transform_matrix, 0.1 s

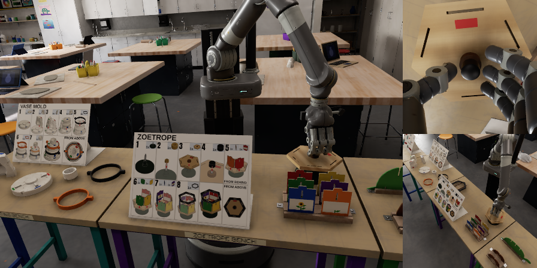R 470 335 129, 1 0 -100, 100 9 1, 37, tips 0 -31 176, 30 29 178, 0 29 178, -30 29 178. Base. Camera 1516 -49 673, -91 -5 -40, -2 100 -7
matrix: -0.089 0.996 0.007 0.470 0.996 0.089 -0.004 0.335 -0.004 0.007 -1.000 0.129; gripper: 0.037; thumb: 0.000 -0.031 0.176; index: 0.030 0.029 0.178; middle: 0.000 0.029 0.178; ring: -0.030 0.029 0.178
base: 0.000 0.000 0.000

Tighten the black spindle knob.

matrix: -0.547 0.837 0.000 0.470 0.837 0.547 -0.002 0.335 -0.001 -0.001 -1.000 0.128; gripper: 0.036; ring: -0.030 0.028 0.178
